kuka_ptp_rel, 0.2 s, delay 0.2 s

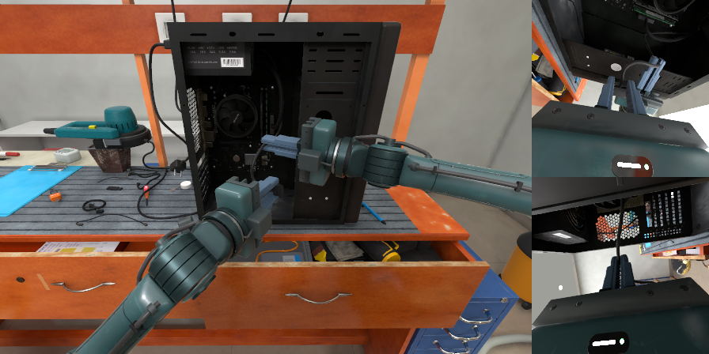R joints 94 42 -95 97 20 8 -21, 578 -6 1188, 46 89 1, 7 -3 -100, 4. L joints 33 17 -42 126 -1 -55 -53, 506 -9 1125, 86 -50 -2, 5 4 100, 22. Torso joints 406. Base. Head 0 29. Camera 120 0 1361, 88 0 -48, 0 -100 0

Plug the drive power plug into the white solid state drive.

R: GRIP(26.3)
L: GRIP(0.3)
